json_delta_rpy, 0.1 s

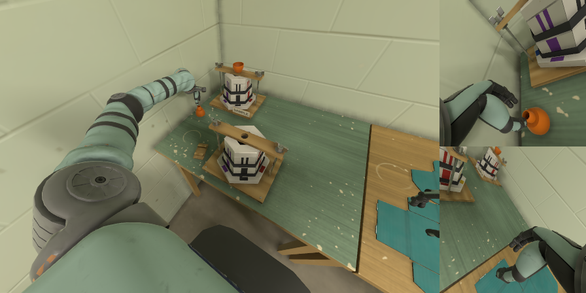R 420 -258 192, 0 0 -100, 94 34 0, 45, tips 13 11 104, 17 68 105, 4 68 105. L 620 563 88, 0 0 -100, -84 -54 0, 30, tips 13 -18 105, 17 -60 105, 3 -61 105. Base. Head 34 46. Camera 131 46 568, 47 39 -79, 55 -83 -8

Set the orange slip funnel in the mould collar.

{"right": {"grip": 0.56}, "left": {"position": {"x": -0.4, "y": 0.1, "z": -5.5}, "rotation": {"roll": 0.0, "pitch": 0.0, "yaw": 0.3}, "grip": 0.38}}
